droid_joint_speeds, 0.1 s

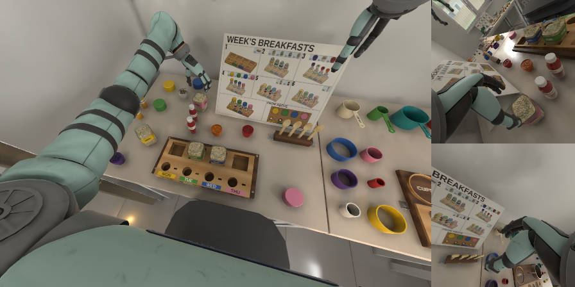R joints 134 65 -97 112 -127 113 -112, 488 -169 1145, 0 0 -100, 81 -58 0, 63, tips 12 1 105, 18 77 106, 3 77 105. L joints 71 34 -20 48 129 -129 -37, 601 209 926, 0 0 -100, 22 97 0, 63, tips 13 -1 105, 18 -77 105, 4 -77 105. Torso joints 219. Base. Head 13 52. Camera 144 17 1324, 47 14 -87, 22 -97 -4

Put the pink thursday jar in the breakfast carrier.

[0.00, 0.00, 0.00, 0.00, 0.00, 0.00, 0.00, 0.22, 0.000, 0.000, 0.000, 0.000, 0.000, 0.000, 0.000, 0.000, 0.000, -0.01, 0.01, 0.00, 0.03, 0.01, 0.00, 0.02, 0.21, 0.000, 0.000, 0.000, 0.000, 0.000, 0.000, 0.000, 0.000, 0.000, 0.000, 0.000, 0.000, 0.00, 0.00, 0.00]
